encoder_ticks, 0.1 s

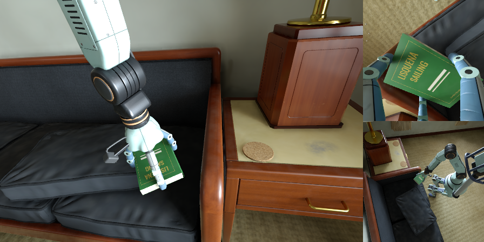R joints -18 28 130 -91 4 34, 360 126 617, 16 5 -98, 28 96 10, 126, tips 0 -74 147, 61 31 150, -63 34 150. Torso joints 92. Camera 228 -232 966, 46 72 -52, 81 -58 -8
1849,2362,3530,1009,2089,2440,126,0,-74,147,61,31,150,-63,34,150,92

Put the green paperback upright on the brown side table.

1820,2281,3573,954,2118,2428,111,0,-70,147,44,28,153,-46,29,152,92
